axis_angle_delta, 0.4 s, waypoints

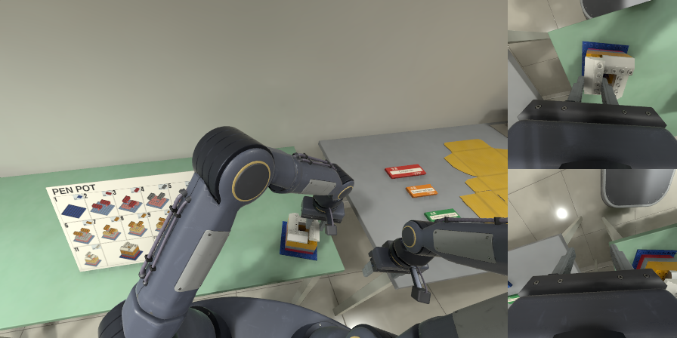R 278 -324 114, 0 0 -100, -5 100 0, 66. L 398 -151 127, 0 0 -100, 7 100 0, 31. Base. Camera 51 6 759, 67 7 -74, 10 -99 0

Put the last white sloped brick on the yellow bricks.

left position: -0.1 -0.1 -1.6; gripper: 0.0
base: 0.0 0.0 0.0
